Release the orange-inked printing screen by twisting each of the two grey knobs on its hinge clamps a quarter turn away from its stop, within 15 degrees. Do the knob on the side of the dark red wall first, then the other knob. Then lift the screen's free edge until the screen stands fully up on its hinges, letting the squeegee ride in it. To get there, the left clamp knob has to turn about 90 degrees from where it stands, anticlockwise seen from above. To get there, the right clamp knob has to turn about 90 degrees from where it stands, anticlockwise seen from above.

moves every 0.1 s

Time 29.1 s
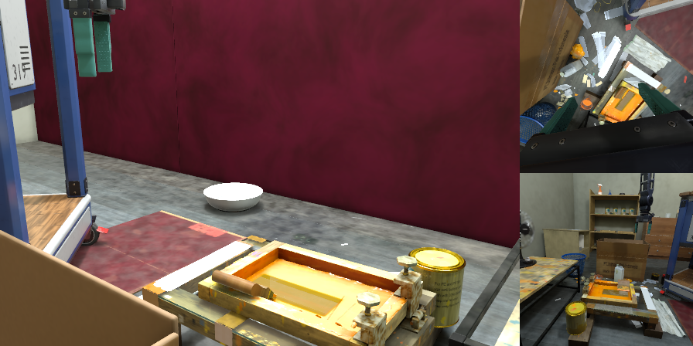C515 R441511427500600500488500599110e446327434

R500500500500500500460
R506503502500502499460
R515507504499505498460
R528513507498509496460
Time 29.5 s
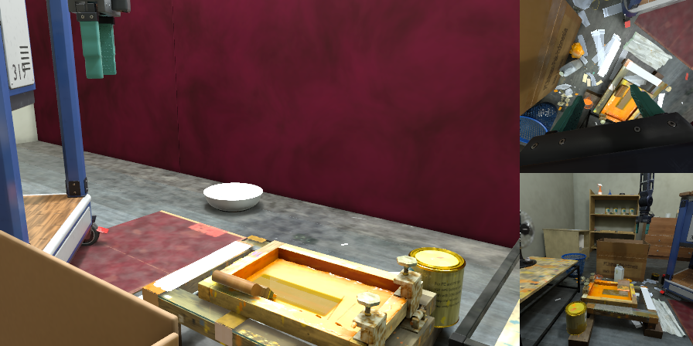C515 R444512428501600500492501600072e447328435

R540518509497512495500
R550523511496514494500
R557527513496515493500
R561529514496515493500
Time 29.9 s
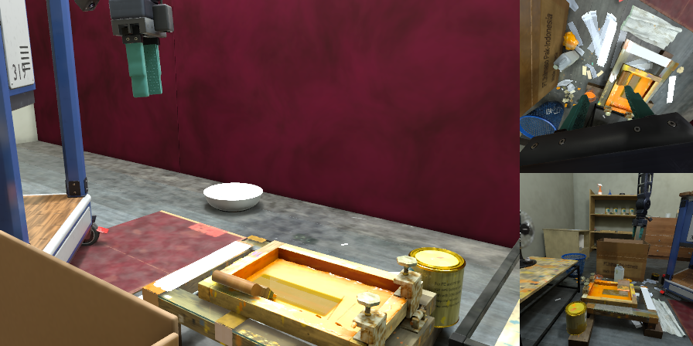C515 R461520431508600495508505600064e457336445

R562529514497515493500
R563529514497514493500
R563529514496514493500
R562530514496514493500
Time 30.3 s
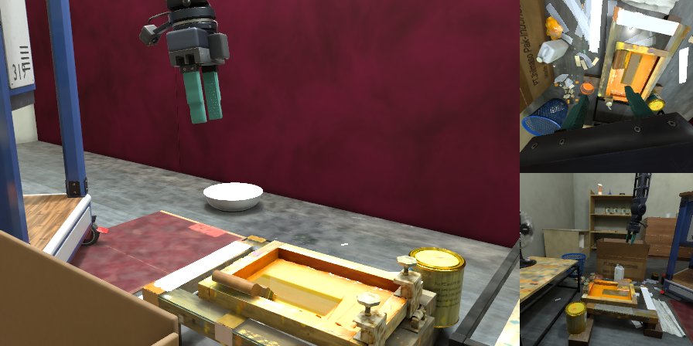C515 R482531436514598489526507596064e466347457

R562531513496515493500
R562531512496515493500
R562532511496515493500
R561532511496514493500
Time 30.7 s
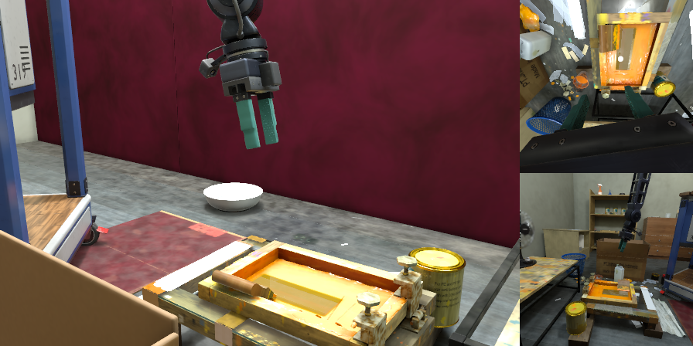C515 R503542440519597482543508590064e474361472

R561533510497514493500
R560534509496514493500
R560535507496515493500
R559536506496515493500
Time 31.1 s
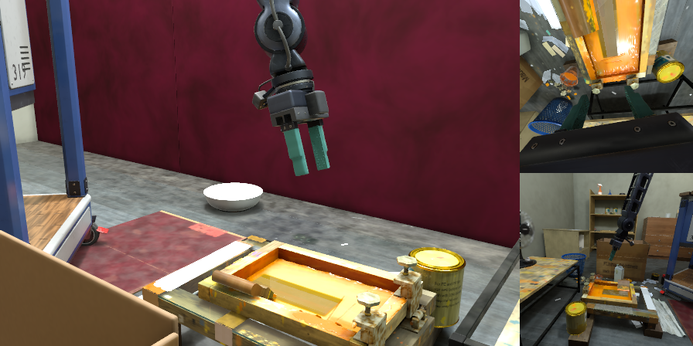C515 R524553443522594474559508581064e478379488

R559537504496515493500
R559538503496514493500
R558540502496514493500
R554539499496514493500
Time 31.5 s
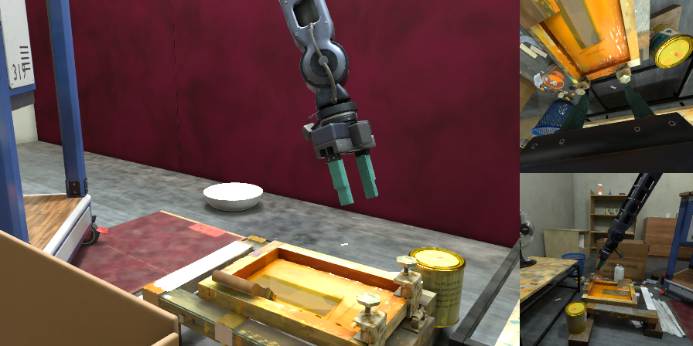C515 R544567444524591467572506569064e478403502

R548537497496514493500
R539532496496514493500
R531527495496514493500
R522521496497513493500
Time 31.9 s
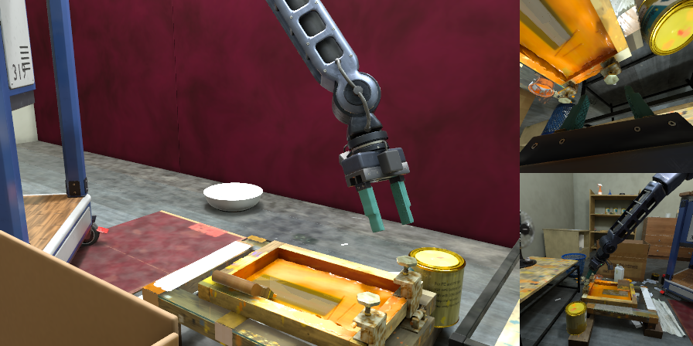C515 R557578443524588459583503555064e471431510

R515514496497510494500
R508508497498507496500
hold
hold
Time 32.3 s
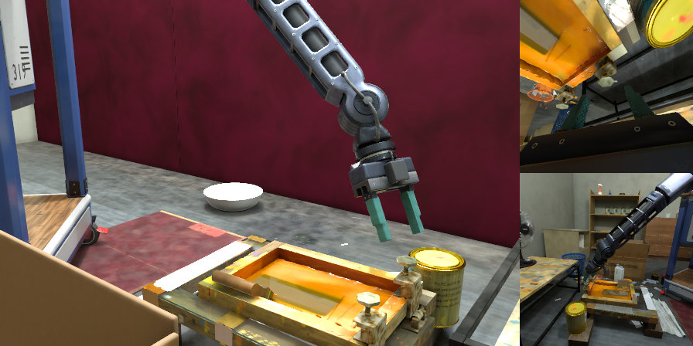C515 R560581442524586455588500548064e466442510

R501500499
hold
hold
R500501499
R502509498499499499500
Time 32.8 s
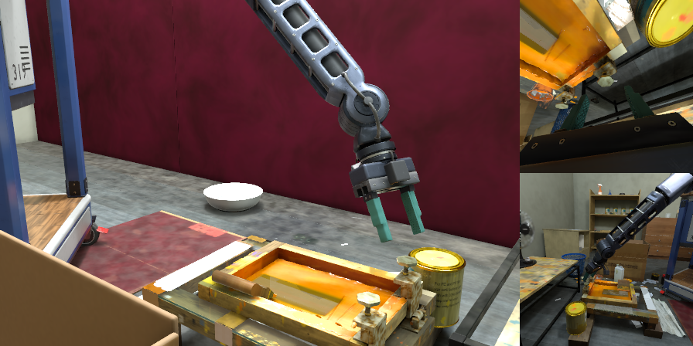C515 R560581442525586455588500548064e466443510

R503519496499499498500
R504526496
R503527496e482532466
R500524497e486523461
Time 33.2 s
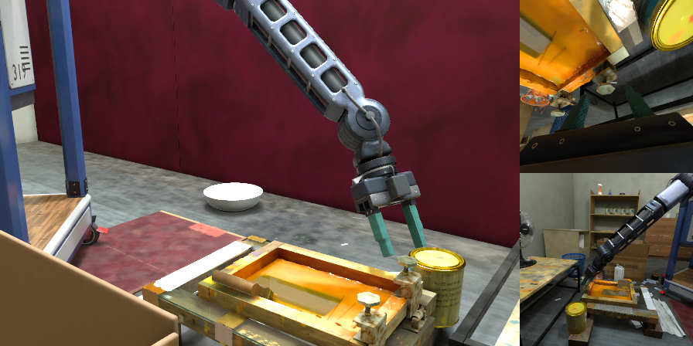C515 R561588441526585455587499549064e461453503

R501517496e490514459
R503509496e493508464
R505504496e494505468
R504501496500499499500e496503477
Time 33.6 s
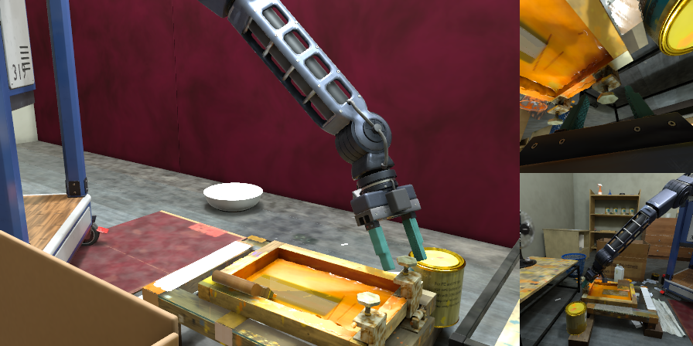C515 R562593439526585454587499549064e458457490

hold
R502499499
hold
R500499500500500500460
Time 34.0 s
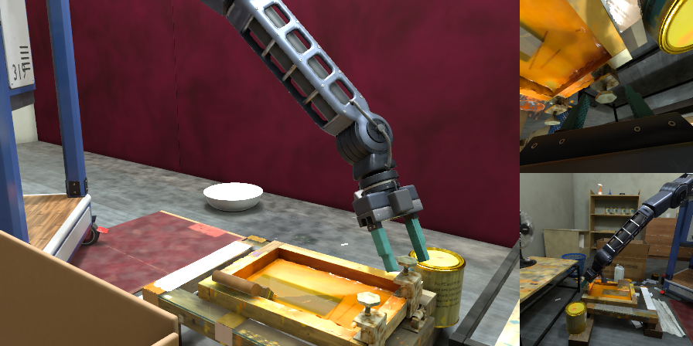C515 R563592439527585455587498549064e457457487

R500500500500500500460
R500500500500500500460
hold
R500500500500500500466
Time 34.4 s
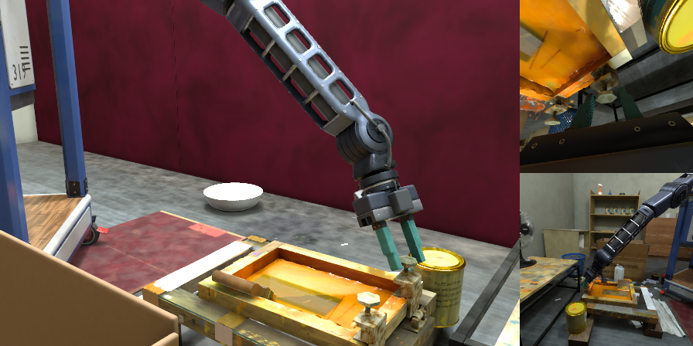C515 R562593439527585455587498549034e457457487

hold
hold
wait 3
R501500501500493500500
R501500501500485500500
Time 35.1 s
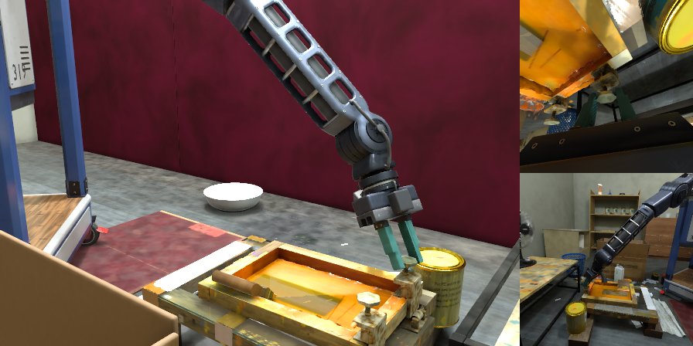C515 R562593439528585455586498550033e458457487

R501500501500474501500
R501500501500466501500
R501500501499459501500
R500500501499456501500
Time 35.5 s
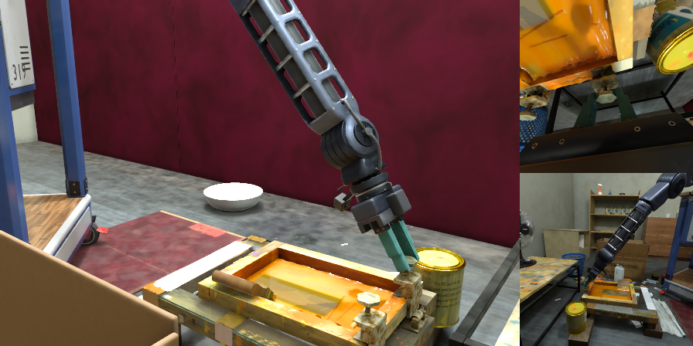C515 R563593439543585470558499582033e463446486

R500500501499462500500
R500500501500471500500
R499500501500479500500
R499501501501482500500
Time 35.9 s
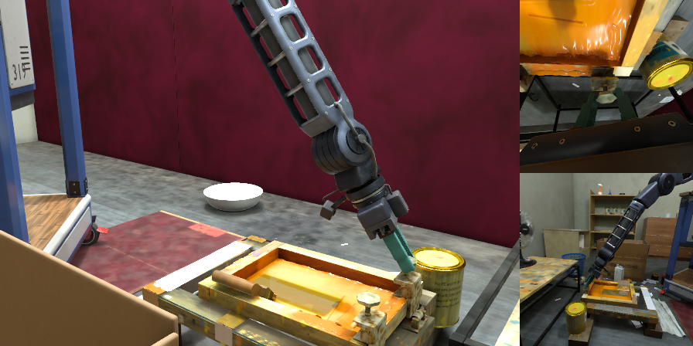C515 R563593439551585485527501596033e463442472

R498502502501482500500
R498502502501483500500
R499501502501483500500
R499501502501484500500
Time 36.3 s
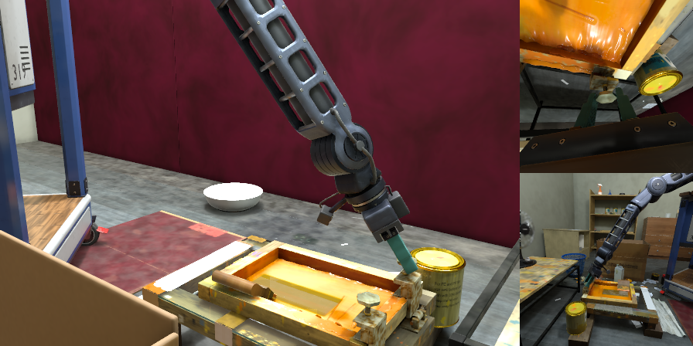C515 R563592439552585495507502600033e456444455

R499501502501485500500
R499500501501485499500e467528471
R499500501501485500500e475523483
R499500501501485500500e485516492
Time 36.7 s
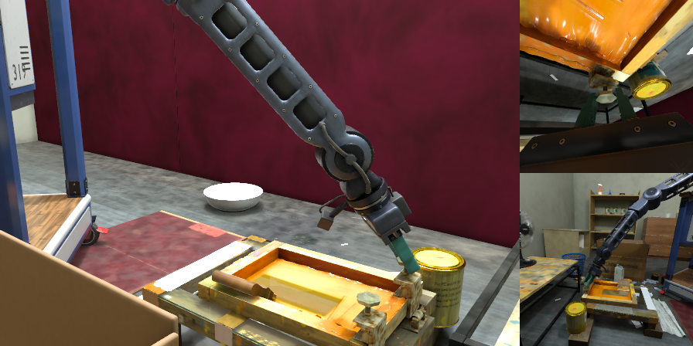C515 R563592440552585504489502599033e445452443

R499500501501485500500e493510500
R499501501501484500500e499506506
R499501501501484500500e503504510
R498501500500484500500e506503515
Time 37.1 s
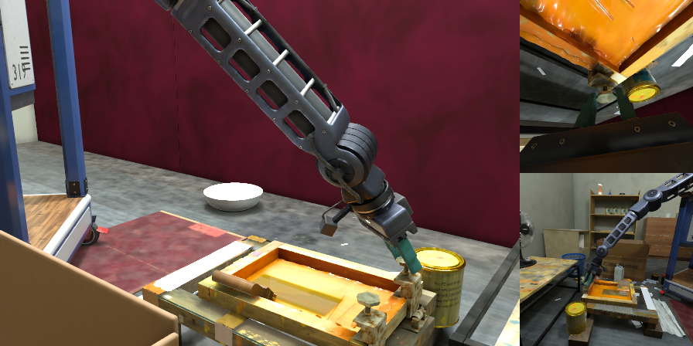C515 R563592440551585513473501596033e444455444

R498501500500485501500e507503518
R498501500500487501500e508504519
R497502500499489501500e507504520
R497502500499490501531e508504522
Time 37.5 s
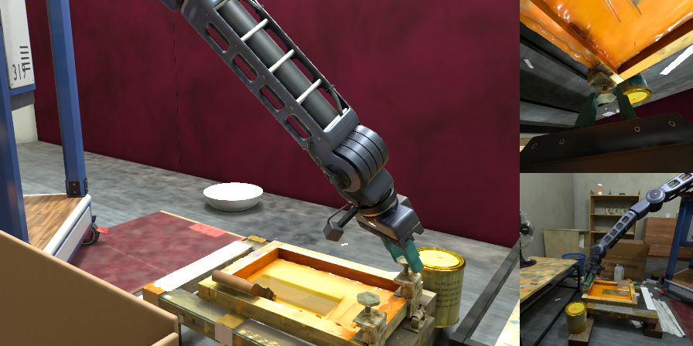C515 R563592440548585522457501590033e446456450

R498501500499493500500e507503519
R499501500
R499500499499498500500
hold
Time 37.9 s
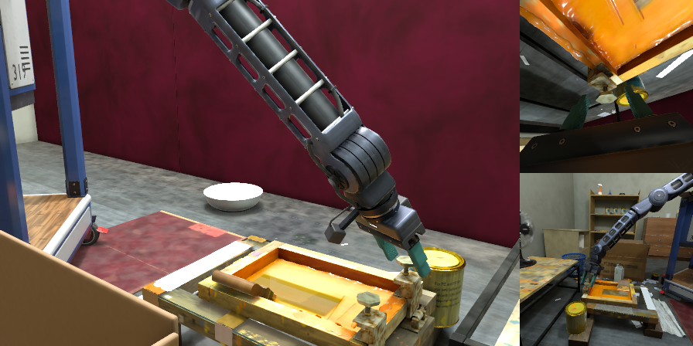C515 R563592440547585524453501588064e448457455

R500500500
hold
hold
hold
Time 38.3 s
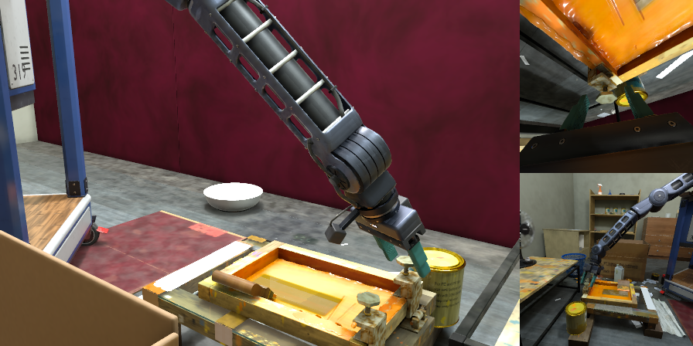C515 R563593440547585524452502588064e448458455

R500498500500501500500
R499492498500508501500
R496483496501515503500
R491476490502525505500
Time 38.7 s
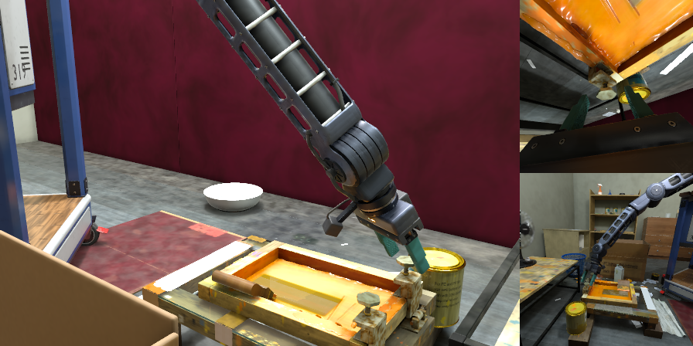C515 R563591440548585521459501591064e451450451

R485472482503533507500
R477476471503538508500
R470482460503541508500
R464490452503541508500
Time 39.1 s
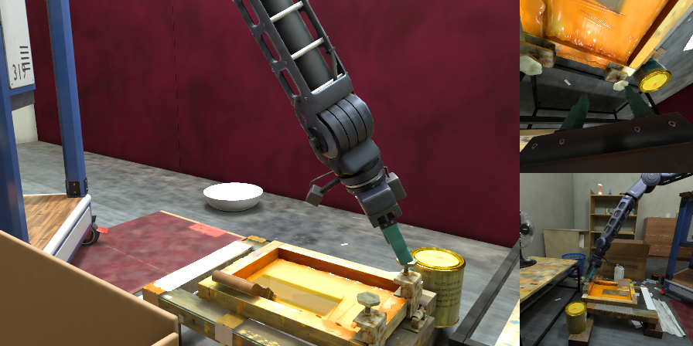C515 R554582430546589502505495600064e458428444

R462496449503541509500
R464503450503541509500
R468508454502541509500
R477514464502540508500
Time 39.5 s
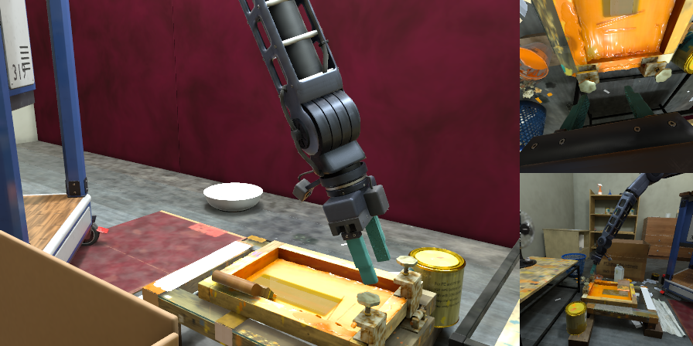C515 R542583413533593486552494585064e465422453

R486517475502538507500
R493521485502535507500
R498521492501532506500
R500520498501528506500
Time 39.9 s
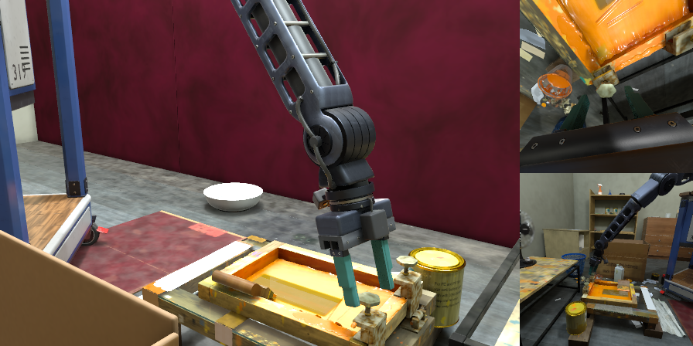C515 R539589407520596479579497561064e465439474

R500517502501523504500
R500513503500515503460
R499507501500508502460
R500503501500503501460
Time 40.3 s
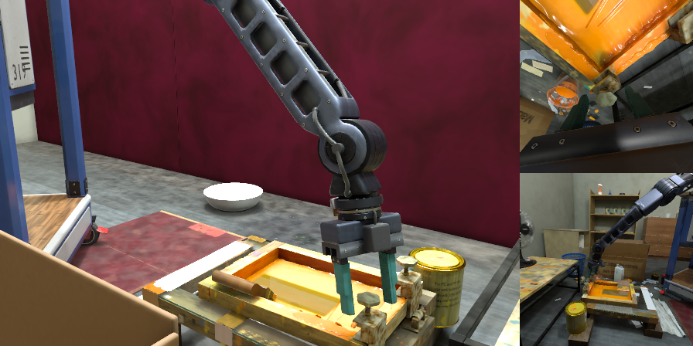C515 R539594407511597476591500542056e459452475

hold
R500500501500500500474
hold
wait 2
R500500501500487500500
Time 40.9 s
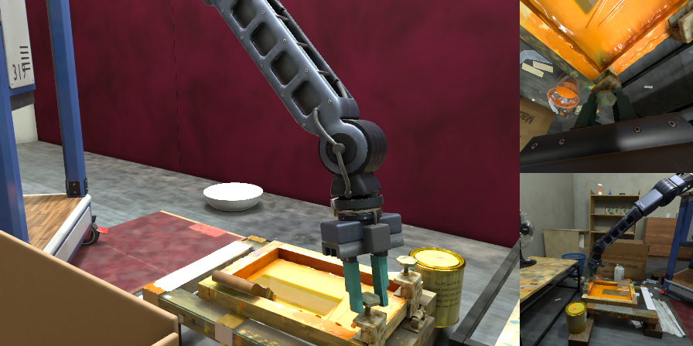C515 R539594407511597477591500542033e458452475

R500500501500473500500
R500501501500458500500e509474478
R500501501500452500500e504470459
R499501502501448500500e496471441
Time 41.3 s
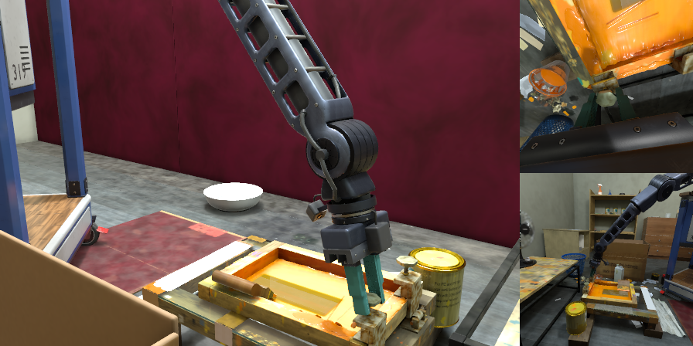C515 R539594407519596482568501573033e461445469

R499501502501445500500e486479430
R499501502502443500500e477491431
R499501502502442500500e472504443
R499501502502444500500e472516459
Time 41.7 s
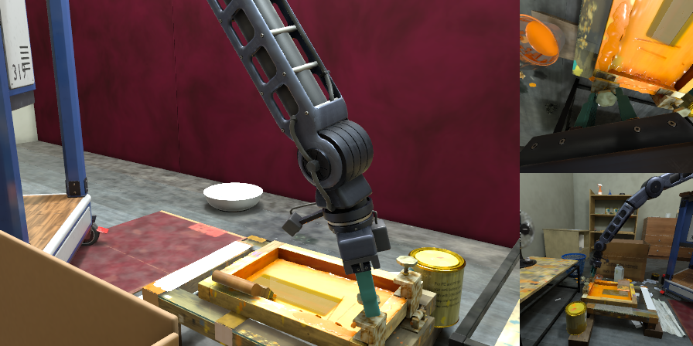C515 R540594408526597499501501600033e455440448

R498501502501451500500e475521475
R498501501501461500531
R498501500501476500500
R498501500501488501500
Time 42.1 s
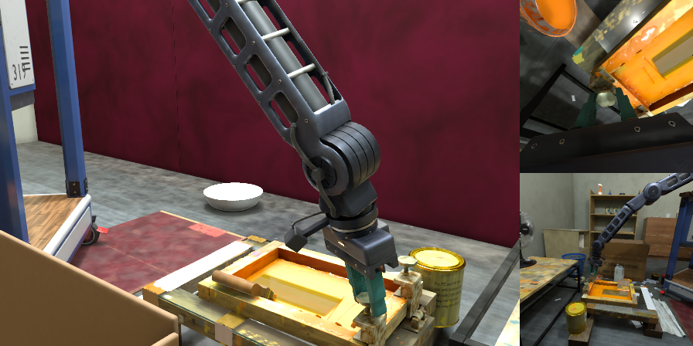C515 R539594408524597510459501591034e449446442

hold
hold
hold
hold
hold
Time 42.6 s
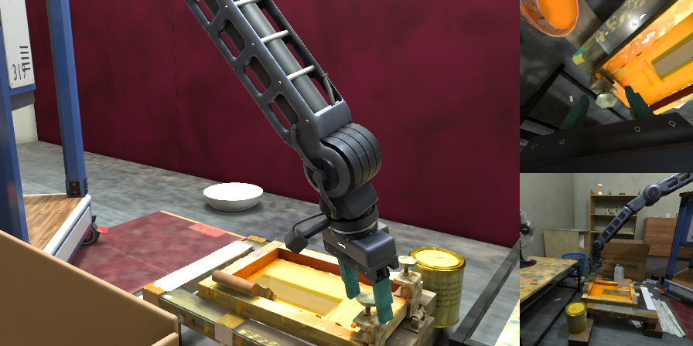C515 R539594408523597511458500591064e448448442

R501488500500504498500
R501477501500509496500
R500465509499513494500
R495465522500516494500
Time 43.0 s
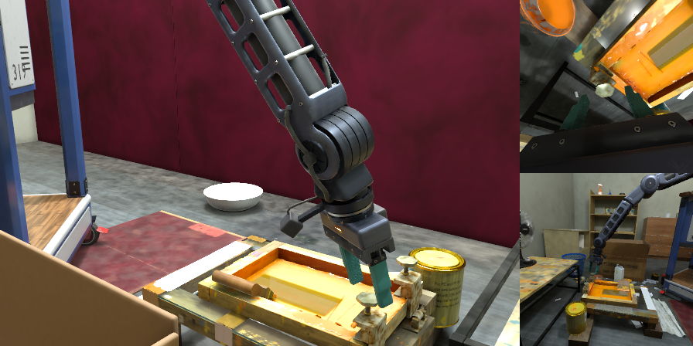C515 R539587410529595508467502594064e452435437

R490473539499517493500
R486483552500517493500
R484494562499517493500
R484499564500517493500
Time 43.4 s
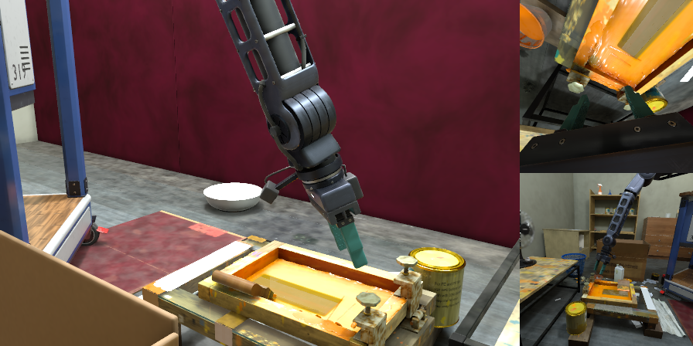C515 R535581427538593500488505599064e457415434

R484502565500517493500
R482503564500517493500
R483502565499517493500e502505505
R483502565499517493500e501510506
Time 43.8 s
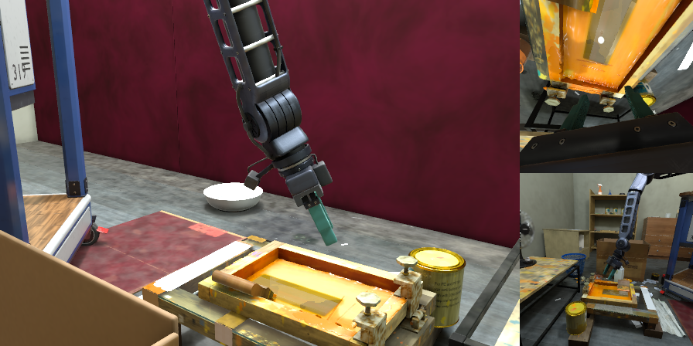C515 R530582446544590492506506600064e458413435

R483503565499517493500e501515509
R482503564500517493500e502520513
R483505564500517493500e502525517
R483509562499517493500e502530522
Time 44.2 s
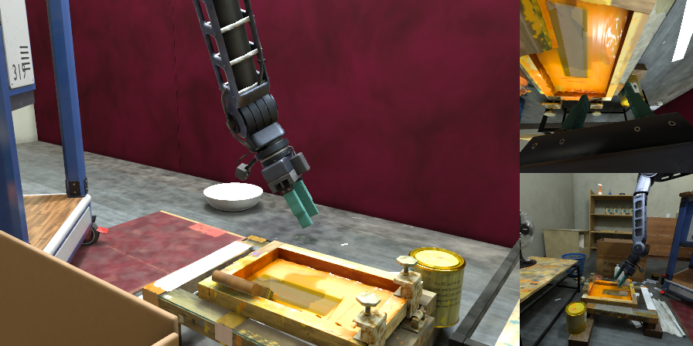C515 R523583471548585481529505596064e459419439

R485516555499518493500
R487521544499518492500
R491524530499517492500
R494524517499517492500
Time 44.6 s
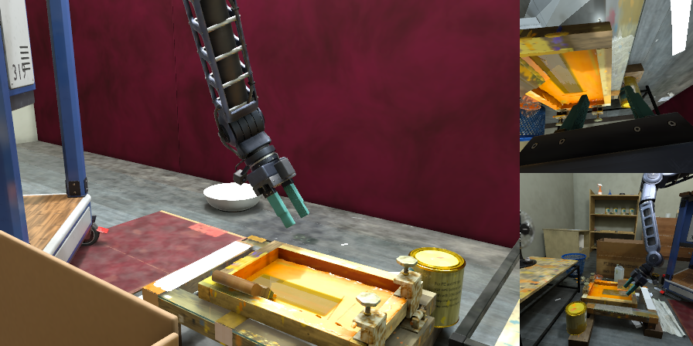C515 R519590485550581469549503587064e458432448

R498520507499514494500
R499515502499511495500e497520515
R499508500500506497500e500509510
hold
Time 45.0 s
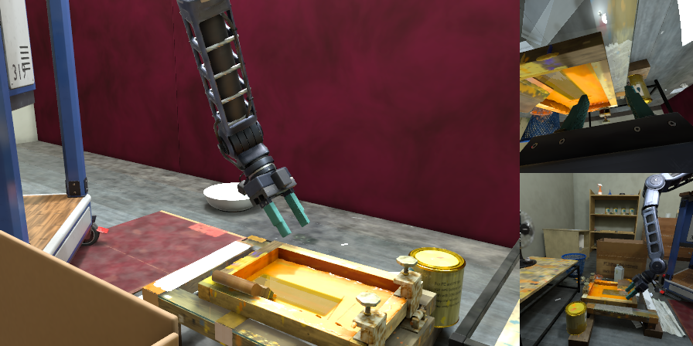C515 R518595486551578463559500581064e457441453

hold
hold
R500513500e505504518
R501526500e504512527
R501536501e503520535
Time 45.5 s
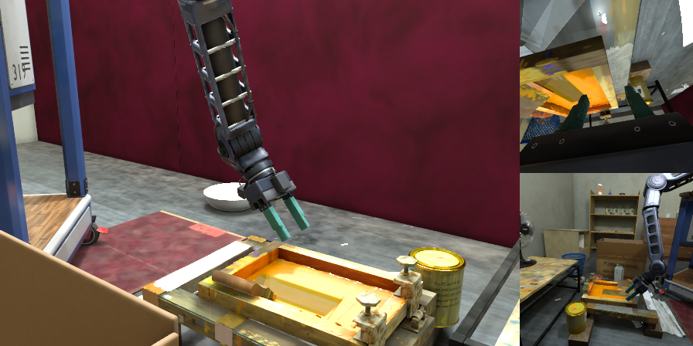C515 R518599487551578463559500581064e458442458

R500536500e501521536
R501528500e500518530
R500521500
R500510499
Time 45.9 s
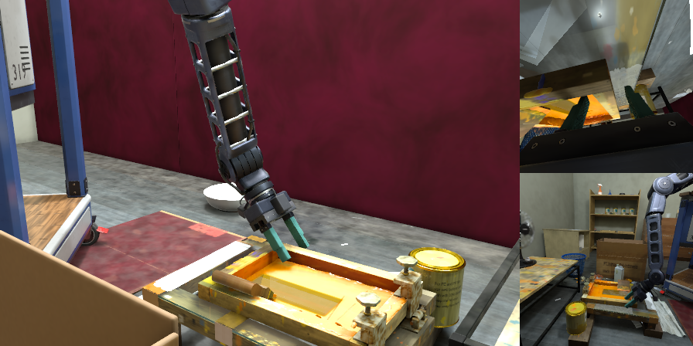C515 R519609487551578463559500581064e458449468

hold
hold
R500500501500500500460
R500500501500500500460
R500500501500500500460
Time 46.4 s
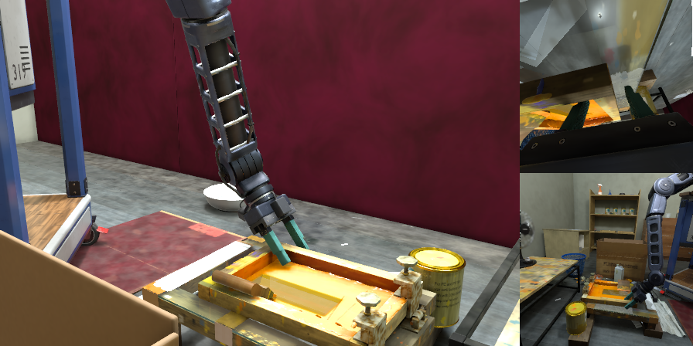C515 R519610486551578463559500580064e458450469

R500500500
R500500500500500500460
R500500500500500500473
hold
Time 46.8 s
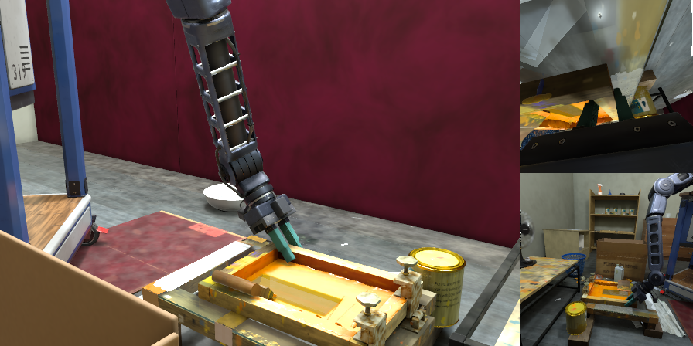C515 R519610487551578463559500580028e458450469

hold
hold
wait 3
R501493499501500502500
R502485499503500505500
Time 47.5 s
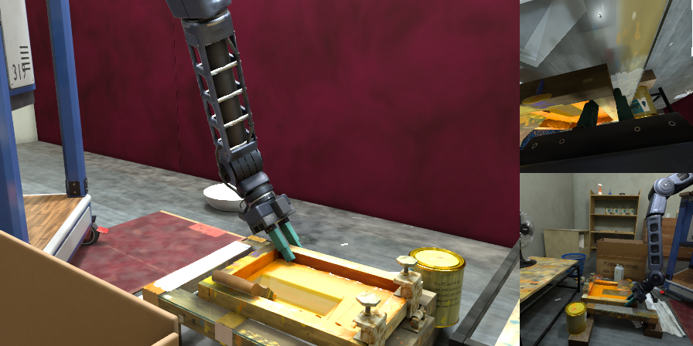C515 R519610487551578463559500580028e458450469

R503472497507500509500
R505463496509500512500e515451474
R508456494510500514500e516444473
R510454492510500514500e515443476
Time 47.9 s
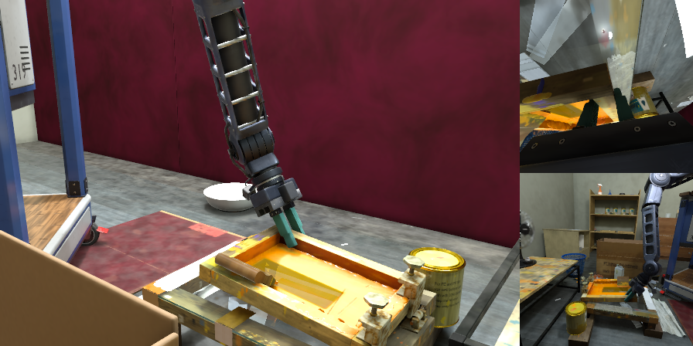C515 R520600486540587471559500580028e463436462

R512455491510500514500e514445483
R513458490509500513500e513449488
R514462489508500512500e510456492
R514466489507500510500
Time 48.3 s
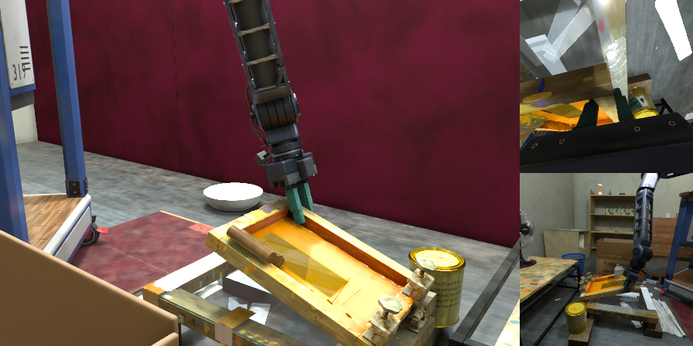C515 R523587483524596483559500580028e467419457

R514469489506500509500
R514471489506500508500
R515472489506500508500
R516473488506500508500
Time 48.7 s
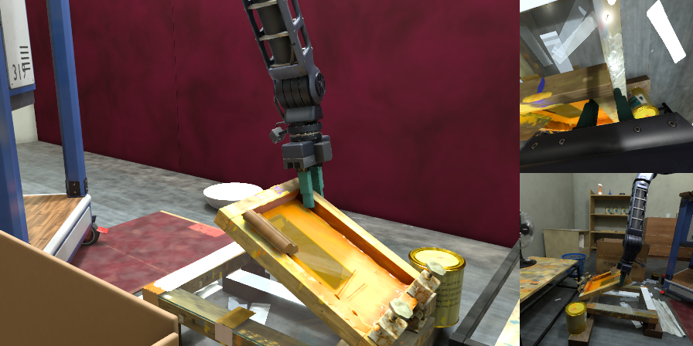C515 R527578480512599491559500580028e466412451

R517472487506500509500
R519471485507500510500
R522469483508500511500
R525469481509500512500
